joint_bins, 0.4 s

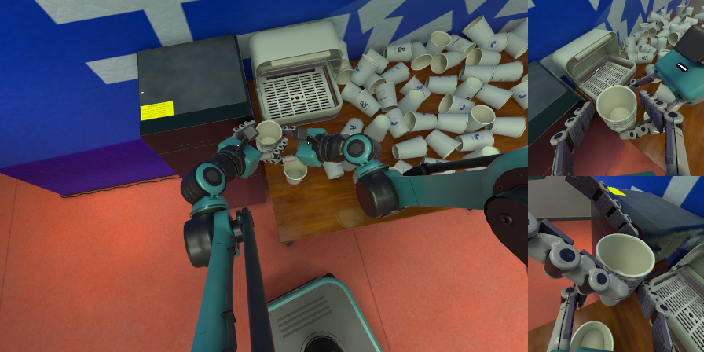R joints 7 60 163 50 56 115, 694 -102 145, 64 56 -53, 66 -75 1, 67. L joints -10 53 148 48 56 117, 696 -93 205, 45 -70 -56, -84 -54 0, 84. Torso joints 220. Camera 389 30 813, 32 -11 -94, -43 -90 -4

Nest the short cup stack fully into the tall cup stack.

132 132 123 130 131 125 141 133 118 128 130 131 124 184 128
